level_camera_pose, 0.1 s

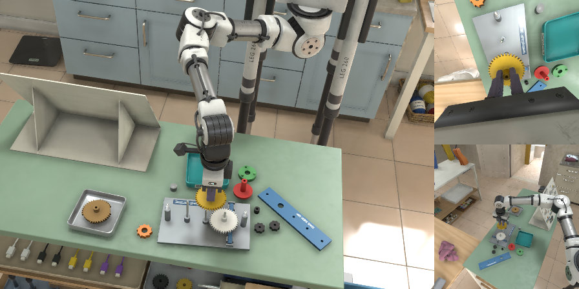R 44 1007 802, -1 100 0, 5 0 100, 15. Base. Camera 2008, 4 72 69, 100 -6 0
R511752450499600500505500600015 B500500500

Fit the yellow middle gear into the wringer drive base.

R509757451499600500505500600000
